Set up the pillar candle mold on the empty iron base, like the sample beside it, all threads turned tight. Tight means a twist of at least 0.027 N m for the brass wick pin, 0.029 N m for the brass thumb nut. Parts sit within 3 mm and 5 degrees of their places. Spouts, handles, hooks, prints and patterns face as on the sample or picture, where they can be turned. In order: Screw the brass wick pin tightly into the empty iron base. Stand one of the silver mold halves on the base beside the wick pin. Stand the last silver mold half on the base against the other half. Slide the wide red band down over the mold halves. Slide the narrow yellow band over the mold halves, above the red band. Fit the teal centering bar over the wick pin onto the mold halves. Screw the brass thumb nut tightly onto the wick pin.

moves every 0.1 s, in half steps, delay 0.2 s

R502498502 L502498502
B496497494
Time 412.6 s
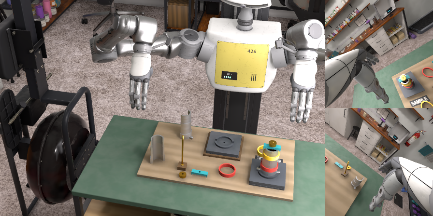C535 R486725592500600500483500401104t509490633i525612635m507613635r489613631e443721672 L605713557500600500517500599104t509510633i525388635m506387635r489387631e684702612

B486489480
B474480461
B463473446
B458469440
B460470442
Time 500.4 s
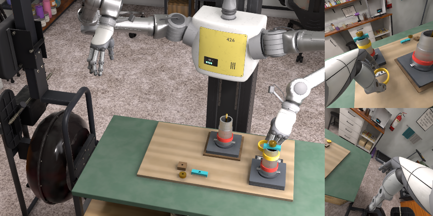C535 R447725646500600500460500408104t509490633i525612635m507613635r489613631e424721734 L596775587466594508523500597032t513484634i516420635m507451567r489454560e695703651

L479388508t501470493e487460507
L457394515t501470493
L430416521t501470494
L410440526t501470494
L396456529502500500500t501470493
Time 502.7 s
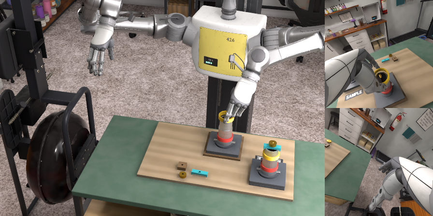C535 R447725647500600500460500408104t509490633i525612635m507613635r489613631e424721734 L559750597467594508523500597032t513484634i516419635m507451567r489454560e669685638

Lt499470493
L502500502t500470493
L502502502t500470493
L502504502t500470493
L502504502t500470493
L502506502t499470493
L502506502t499470493
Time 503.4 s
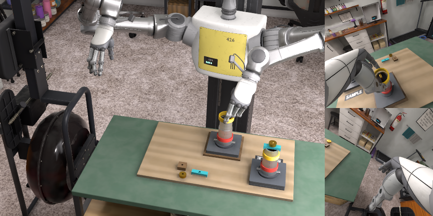C535 R447725647500600500460500408104t509490633i525612635m507613635r489613631e424721734 L559750597467594508523500597032t513484634i516419635m507451567r489454560e669686638

L502506502502500502500t499470493
L502506502t499471493
L502506502t499471493
Lt499470493
Lt499470494
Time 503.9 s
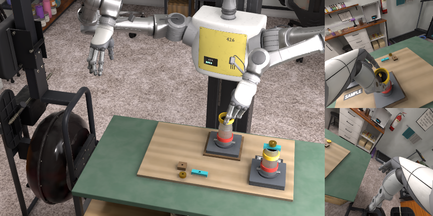C535 R447725647500600500460500408104t509490633i525612635m507613635r489613631e424721734 L560752597466594509523499597032t513484634i517420635m507451567r489454560e669687638

Lt499471494
Lt499471494
L502508502t499470493
L502516502t499470493
L502524502t499471494
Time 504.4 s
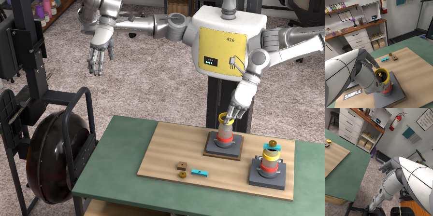C535 R447725647500600500460500408104t509490633i525612635m507613635r489613631e424721734 L560752597466594509523499597032t513484634i517419635m507451567r489454560e669687637

L502530502t499471494
L502530502t499471494
L502528502t499471494
L502526502t499471494
L502524502t499471494e495506492
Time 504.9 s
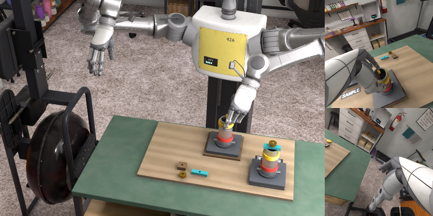C535 R447725647500600500460500408104t509490633i525612635m507613635r489613631e424721734 L560758597466594509523499597032t513484634i517419635m507451567r489454560e669690635

L502516502t499471494
Lt499471493
L502508502502500500500t499471494
Lt499471494
Lt499471494
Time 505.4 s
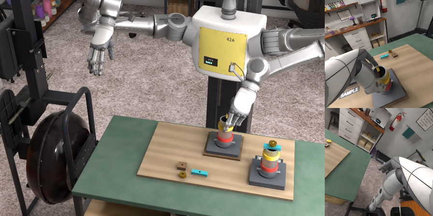C535 R447725647500600500460500408104t509490633i525612635m507613635r489613631e424721734 L560760597466593509523499597032t513484634i517419635m507451567r489454560e669690635

L502506502500500500500t499485498i502515497
L502502502t500499500i500500501
L502500502t500501500i500499500
hold
Lt500501500i500500499
hold
Lt500504500i500495500m500500501r500500501
L502498502t499507500i499490500m500501506r500502505
Lt499508500i500488500r500503507
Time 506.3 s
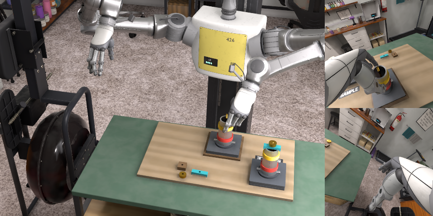C535 R447725647500600500460500408104t509490633i525612635m507613635r489613631e424721734 L560760597466593510523499597036t513487634i517416635m507451567r489454560e669690635

Lt499504500i499493500m500500506r500502507
Li500498500m500500506r500501506
L506484501m500501505
L510468499m499500503
L516440498m499500503r500500501
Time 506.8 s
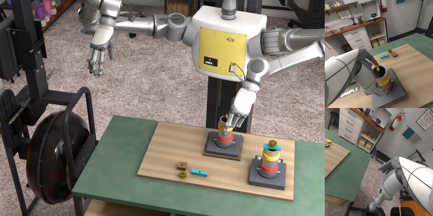C535 R447725647500600500460500408104t509490633i525612635m507613635r489613631e424721734 L560760597466593510523499597049t511494634i516405635m507452577r489457570e669690636

L518414496m500500502
L507410489500488498500e490456523
L490426481499472494500t500499500
L470466465499454488500
L457506454498440484500
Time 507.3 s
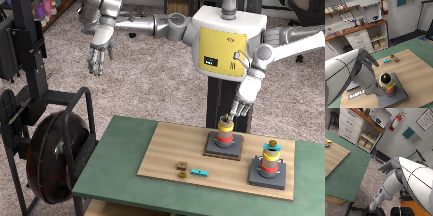C535 R447725647500600500460500408104t509490633i525612635m507613635r489613631e424721735 L562742595465594508518498598049t511494634i516405635m507453580r489457571e669681641

L450532447500430482500e345462462
L450540445500428482500e330472468
L450542445502428482500e324490472
L452546445504428483500e324514474
L452546445506428485500e327536478
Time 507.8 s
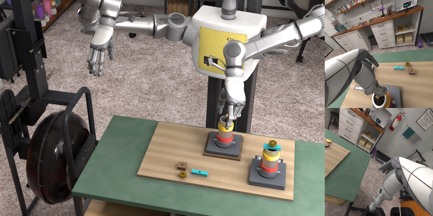C535 R447725646500600500460500408104t509490633i525612635m507613635r489613631e424721734 L552746581479598494463498593048t511493634i516405635m507453580r489457571e633673633

L454546443506428485500e329558482
L454550445509430487500
L456554446509434489500
L463564454509442493500
L472572463508452495500
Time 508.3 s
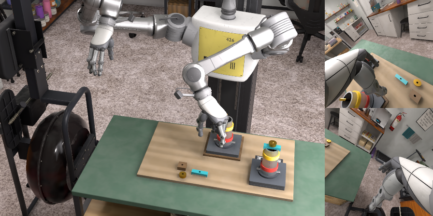C535 R447725647500600500460500408104t509490633i525612635m507613635r489613631e424721734 L540758567495600495415499553048t511493634i516405635m507453580r489457571e592689628

L481576474506464495500
L491562487502480498500
L498544496500492500500
L504520500498498500500
hold
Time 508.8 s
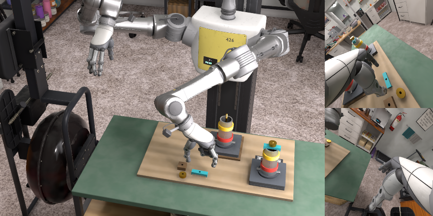C535 R446725646500600500460500408104t509490633i525612635m507613635r489613631e424721734 L534774559500600500403500523048t511493634i516405635m507453580r489457571e572715629

hold
L504498504
hold
hold
hold
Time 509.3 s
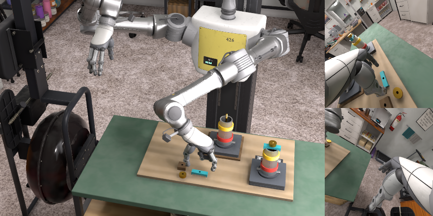C535 R447725647500600500460500408104t509490633i525612635m507613635r489613631e424721735 L534776559500600500403500522048t511493634i516405635m507453580r489457571e571715628

hold
L506498503
L507498505
hold
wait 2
L504508504
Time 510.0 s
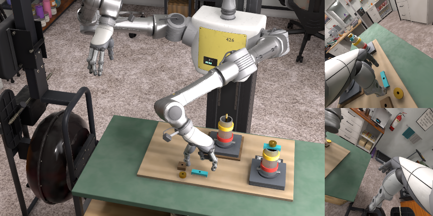C535 R447725647500600500460500408104t509490633i525612635m507613635r489613631e424721735 L534776559500600500403500522048t511493634i516405635m507453580r489457571e572715628

L505518506t500498500i500503500
L505524506t501495500i500506500
L504524504i500506500
L504522504t501496500i500506500
L504518504t501496500i500505500e486516505
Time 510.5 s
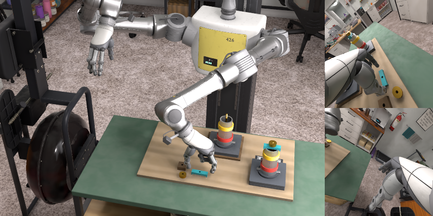C535 R447725647500600500460500408104t509490633i525612635m507613635r489613631e424721735 L534781559500600500403500523041t512489634i516410635m507453580r489457571e573716627

L504510504i500505500e486514505
Lt501497500i500505500
Li500501500
Lt500499500i500502500m500500499
Lt500494500i501507499m500500497r500500498
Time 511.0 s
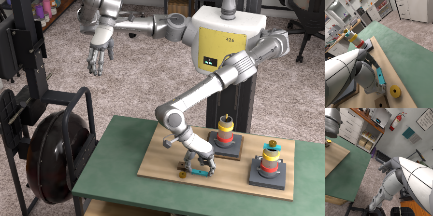C535 R447725647500600500460500408104t509490633i525612635m507613635r489613631e424721735 L534783559500600500403500523035t513486634i516416635m507453580r489457571e572717628

Lt500490500i501512499m500500496r500500497
Lt500490499i501510499r500500497
Lt501488499i501511499m500500497r500500497
Lt501488499m500500497r500500497
L504496504t501488499m500500497r500500497
L504490504t500488498i500512498m500500497r500499497
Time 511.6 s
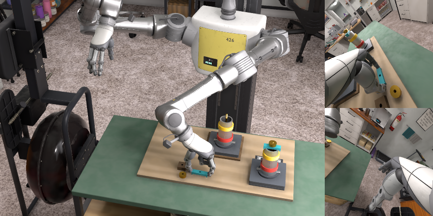C535 R447725647500600500460500408104t509490633i525612635m507613635r489613631e424721734 L534783559500600500403500522034t513485634i517417635m507453575r489457567e572717628

L504484504t500488498m500500497r500499497
L504478504t501489499i501512498m500500497r500499497
L504476504t500488499m500500497
L504476502t500488499m500499497r500499498
L504480502t500488499
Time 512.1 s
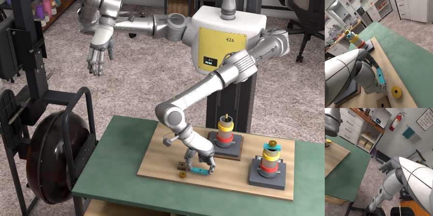C535 R447725647500600500460500408104t509490633i525612635m507613635r489613631e424721734 L534780559500600500403500522034t513485634i516418635m507452570r489455562e573715628

L504488504t501488499r500498499
L504494504t501488499
Lt501488499
Lt501488499
L505498506t501488499
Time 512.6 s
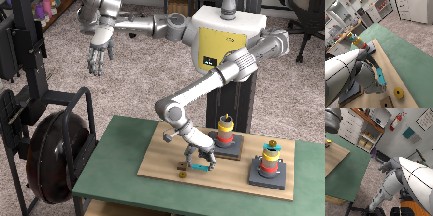C535 R447725647500600500460500408104t509490633i525612635m507613635r489613631e424721734 L534777559500600500403500522034t513485634i517418635m507451568r489453560e573714628

L511488513t501488499
L519474524500498500500t501488499
L533454543t501488499
L543440560500498500500t501488499e560410500
L549430567t501488499e565406507
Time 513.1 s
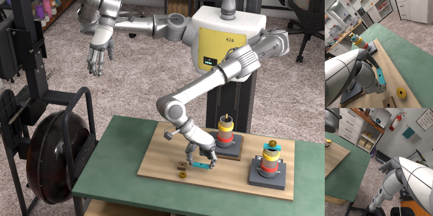C535 R447725646500600500460500408104t509490633i525612635m507613635r489613631e424721734 L536774562500600500402500522034t513486634i517418635m507452568r489453560e579705627

L552426569502496500500t501488499e560412518
L550428569502496500500t501488499e548412531
L550428569502496500500t501488499e542414538
L550428569502496500500t501488499e548426537
L550428569502496500500t501488499e550434537
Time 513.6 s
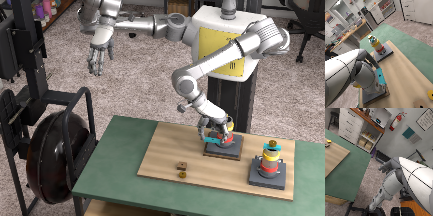C535 R447725647500600500460500408104t509490633i525612635m507613635r489613631e424721735 L548757580500600499402500520034t513485634i517418635m507451568r489453560e596679633

L549434567502496500500t501488499e537432548
L547442563t500488499e531438549
L531474543t500488499
L514508519502498498500t500488499
L504524502t500488499
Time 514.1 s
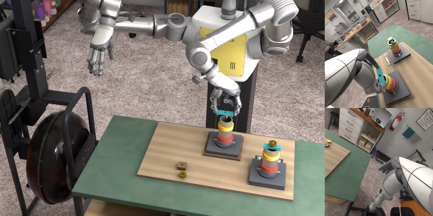C535 R447725647500600500460500408104t509490633i525612635m507613635r489613631e424721734 L559741596499600498402500518034t513486634i517418635m507451568r489453560e607662644

L502522500t500488499
Lt500488499
L504502504t500488499
Lt500488499
Lt500488499
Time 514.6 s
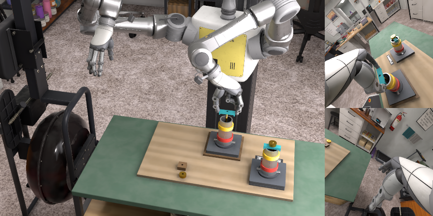C535 R447725646500600500460500408104t509490633i525612635m507613635r489613631e424721734 L560745597501600499401501517034t513486634i517418635m507451568r489453560e606664643

Lt500488499
Lt500488499
L502498500t500488499i501511499
L500498500t500488499
Lt500488499
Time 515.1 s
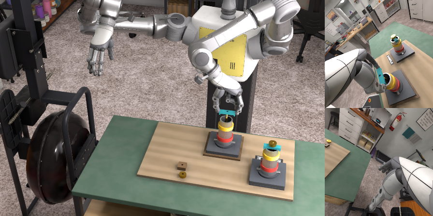C535 R447725647500600500460500408104t509490633i525612635m507613635r489613631e424721734 L560745597500600499401501517034t513485634i517418635m507451568r489453560e606664643

Lt500488499
Lt500488499
Lt500488499
Lt500488499
L504500504498500500500t500488499
L504500504496498500500t500488499
Lt500488499
L502502502t500488499
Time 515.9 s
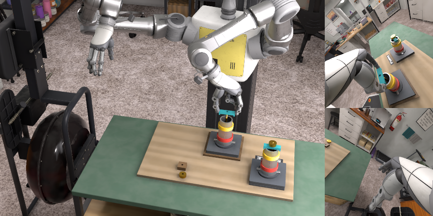C535 R447725647500600500460500408104t509490633i525612635m507613635r489613631e424721734 L560745597501600499401501517034t513485634i517418636m507451568r489453560e606664643

L502506502t500488499
L502506502t500488499
L504506500t500488499
Lt500488499
L504502502t500488499
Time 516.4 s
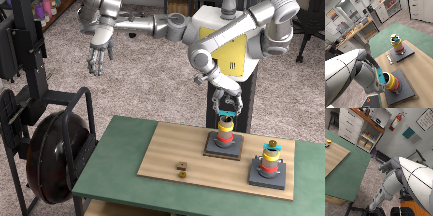C535 R447725647500600500460500408104t509490633i525612635m507613635r489613631e424721734 L559746597500600498401501516034t513485634i517418636m507451568r489453560e606664643

Lt500488499
Lt500488499
Lt500488499
L502504502t500488498
L502514502500502502500t500488498
L504520502t500489499i501512498
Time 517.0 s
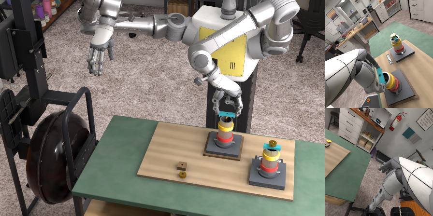C535 R447725647500600500460500408104t509490633i525612635m507613635r489613631e424721734 L560747597500600498401501516034t513485634i517417636m507451568r489453560e606664643

L504514502t500489499
L502506502t500489499
L502504502t500488499i501511498
L502504502t500488499
L504504502t500488499
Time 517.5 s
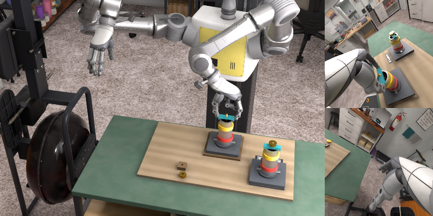C535 R447725647500600500460500408104t509490633i525612635m507613635r489613631e424721734 L560751597500600498401500517034t513486634i517418635m507451568r489453560e606665642

L504504502t501488499
L504504502t501488499
L502504502t501488499
Lt501488499
Lt501488499
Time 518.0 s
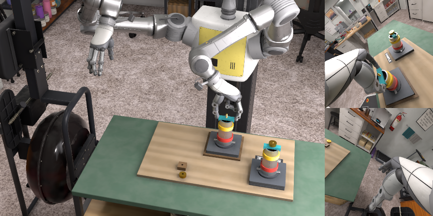C535 R447725647500600500460500408104t509490633i525612635m507613635r489613631e424721734 L560752598500600498401500517034t513485634i517418635m507451568r489453560e606666641

Lt500488499
Lt500488499
Lt500494500i500506500
L502500500t500501500i500501500
Li500499500
hold
Lt500501500i500499500
L504498502i500499500
Lt499505500i500495500m500500501
Lt499505500i500492500m500501506r500502505
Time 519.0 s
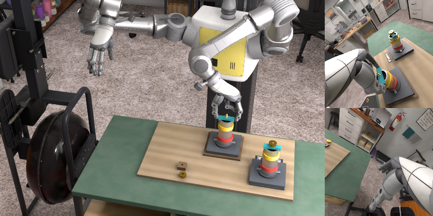C535 R447725647500600500460500408104t509490633i525612635m507613635r489613631e424721734 L560752597500600498401500517038t512488634i516416635m507451568r489453560e606666641

Lm500502508r500503507
Lt500501500m500501508r500503507
L502492502t500499500m500500506r500501506
L502476502
L496462496500502500500m500500502
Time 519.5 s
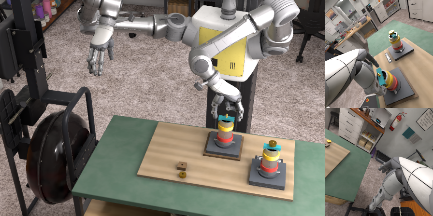C535 R447725647500600500460500408104t509490633i525612635m507613635r489613631e424721734 L560752597500600498401500517045t512492634i516408635m507453578r489457569e606666642

L484458482500508500500r500500501
L466476465500516500500t500499500i500503500m500500501
L448514447500522500500t501495500i500507500e450538479
L439546436500526500500t501492500i500510500e437556470
L435560432500528500500t502491500i500510500e436566467
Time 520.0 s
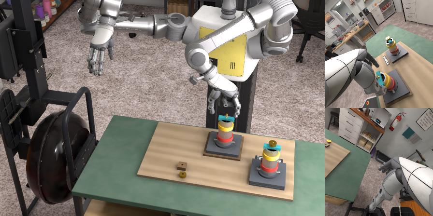C535 R447725647500600500460500408104t509490633i525612635m507613635r489613631e424721734 L553746591500600498404500526041t512490634i516411635m507453580r489457571e601668641

L435560434500528500500t502491500i500505500e438572468
L437558436498528502500t499501500i500502500e439576470
L437558434498530502500t500492499i501512498m500500498r500500498e441580474
L435558434498530502500t500501500i500502500m499500500r500500501e439586478
L435560434498528502500t500498500m500500501r500500501e436594481
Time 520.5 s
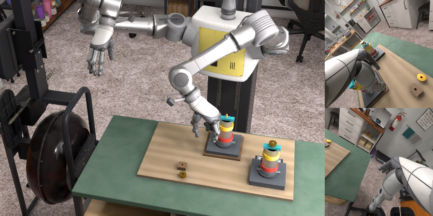C535 R447725647500600500460500408104t509490633i525612635m507613635r489613631e424721734 L536761573500600500413500549026t513481634i517423635m507453580r489457571e586685633

L435560436498528502500t500499501m500500501e434600489
L444552444498526502500t500498500
L459538458498520500500
L477522474498512500500
hold
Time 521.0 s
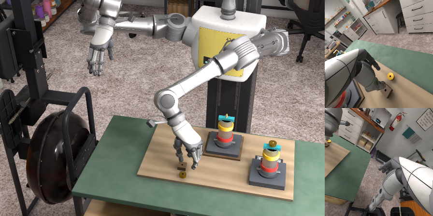C535 R447725646500600500460500408104t509490633i525612635m507613635r489613631e424721734 L521775558501600501426500567024t514477634i517422635m507453580r489457572e571707631

hold
L502498502
L502498502498500502500
hold
hold
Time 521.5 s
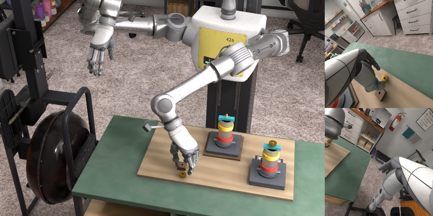C535 R447725647500600500460500408104t509490633i525612635m507613635r489613631e424721734 L519776556500600500427500569024t514477634i517422635m507453580r489457572e570710631

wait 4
L504498504
hold
hold
hold
L506508503
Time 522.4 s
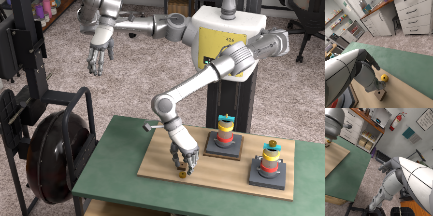C535 R447725647500600500460500408104t509490633i525612635m507613635r489613631e424721734 L519776556500600500427500569024t514477634i517422635m507453580r489457572e570710631

L506516503t500498500i499502500
L506522503t501495500i500505500
L504522502i500505500
L504522502t501496500i500505500
L502518502t501496500i500505500
Li500505500
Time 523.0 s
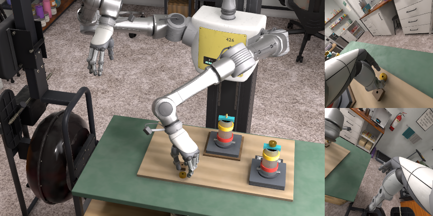C535 R447725647500600500460500408104t509490633i525612635m507613635r489613631e424721734 L520781557500600500427500569017t515473634i517426636m507453580r489457572e571712630

Lt500502500i500506500
L504498504i500506500
Lt500495499i500504499r500500499
Lt501490498i501506497m500500497r500500497
Lt501491499i501504498
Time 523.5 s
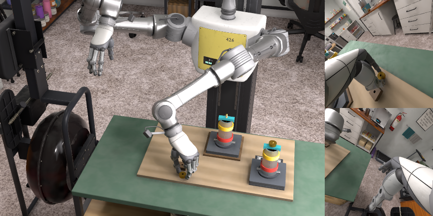C535 R447725647500600500460500408104t509490633i525612635m507613635r489613631e424721734 L519783557500600500427500569014t515473634i517434636m507453580r489457572e571713630

Lt500493499i501506498m500500496r500500497
Lt500494499m500500497r500500497
Lt500494499m500500497r500500497
L504496502t500494499m500500497r500500497
L504490502
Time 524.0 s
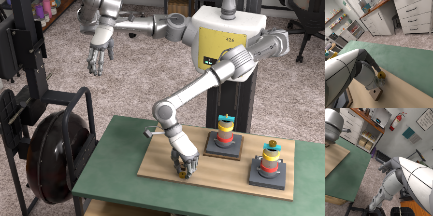C535 R447725647500600500460500408104t509490633i525612635m507613635r489613631e424721734 L519783557500600500427500569011t515470634i517433635m507453575r489456567e571713630

L504484502t500493499m500500497r500499498
L504478502
L504476502
L502476502
L502478504t500494498m500499499r500499499
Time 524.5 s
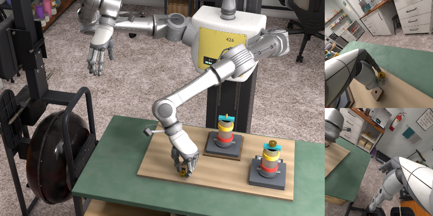C535 R447725647500600500460500408104t509490633i525612635m507613635r489613631e424721734 L520780557500600500427500569011t515470635i517433635m507453571r489456563e571711630

hold
hold
L504498502
Lt500493499
L506496503
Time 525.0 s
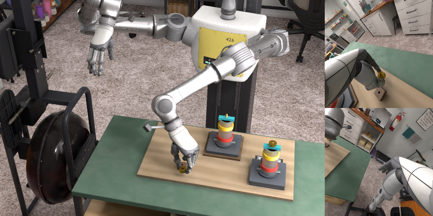C535 R447725647500600500460500408104t509490633i525612635m507613635r489613631e424721734 L519777557500600500427500569012t515470634i517433635m507452570r489455563e571710630

L513488513500496500500e500488504
L525476524500492500500t500493499e512468503
L540460540500488500500t500493498i501507498e530444501
L556448552500482500500t500491498i501508498m500500499r500500499e547428503
L565438562500478500500t500490497i501510497m500500498r500499499e551422507
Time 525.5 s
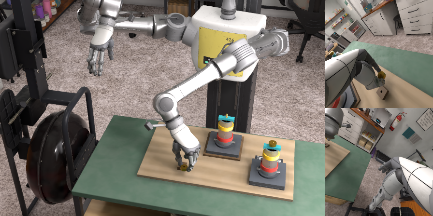C535 R447725647500600500460500408104t509490633i525612635m507613635r489613631e424721735 L522774560500600500425500566011t515470634i517433635m507452570r489455562e575701631

L565436564502476500500t500488497i501511497r500499498e550426513
L565436564502476500500t500487497i502513497e550432517
L565436564502476500500t500486497i502514496e548436519
L567436563504476500500t500486496e550440521
L567436563504476500500t500486496m500499499e549444525
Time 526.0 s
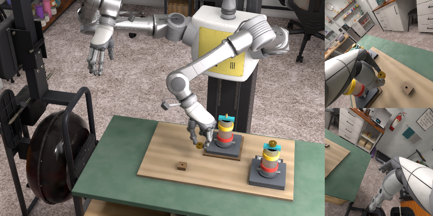C535 R447725647500600500460500408104t509490633i525612635m507613635r489613631e424721735 L538759575499600499414500550010t515469634i517433636m507452568r489454560e591680635

L567436563502476500500t500486496
L565438566502476498500t500487496
L565442564502478498500t500487496
L560454558502480500500t500487496
L540482538502486500500t500487496
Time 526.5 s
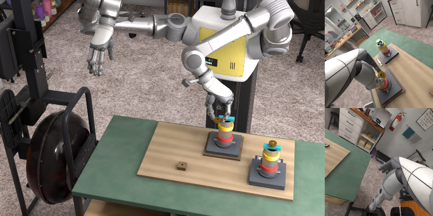C535 R447725647500600500460500408104t509490633i525612635m507613635r489613631e424721734 L554743592499600499405499531010t515469634i517434635m507451567r489454560e606665643

L518510516t500487496
L504524502t500487496
L502522500502498498500t500487496
L504510502502498500500t500487497
Lt499487497
